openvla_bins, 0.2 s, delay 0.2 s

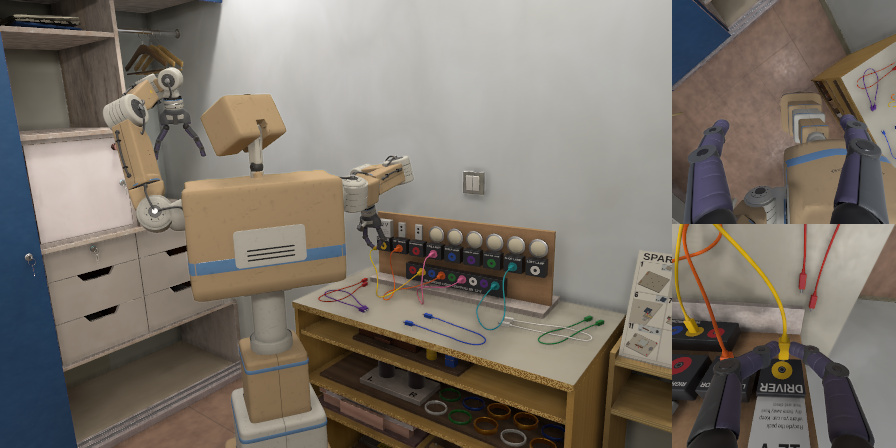R 158 89 2092, 21 88 43, -79 -11 61, 6, tips 0 -12 145, 0 11 146. L -506 -225 1701, 1 93 37, 95 -12 28, 126, tips 0 75 146, 0 -74 147. Base. Camera 741, -5 -97 -23

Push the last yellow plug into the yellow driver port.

128 128 128 128 128 128 0 128 126 129 128 130 130 128 128 128 128 128 128 255 128 128 128 128 128 128 128 128 128
